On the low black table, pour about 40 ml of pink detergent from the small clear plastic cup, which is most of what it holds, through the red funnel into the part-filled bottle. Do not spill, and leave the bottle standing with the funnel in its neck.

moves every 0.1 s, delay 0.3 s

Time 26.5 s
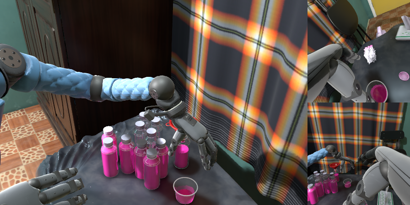C532 R453601338509566575591464521096t517487622i529606623m506607625r482607621e393630249 L527652416498600491410502543096t517513622i529398625m506393625r482394621e450630480

hold
hold
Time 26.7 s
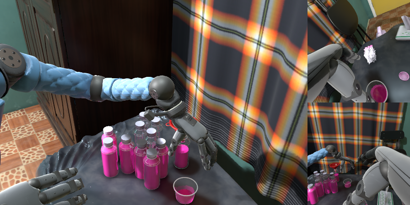C532 R453601338509566575591464521096t517487622i529606623m506607625r482607621e393630249 L527652416498600491410502543096t517513622i529398625m506393625r482394621e450630480

hold
hold
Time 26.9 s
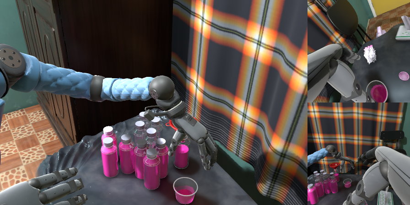C532 R453601338509566575591464521096t517487622i529606623m506607625r482607621e393630249 L527652416498600491410502543096t517513622i529398625m506393625r482394621e450630480

done
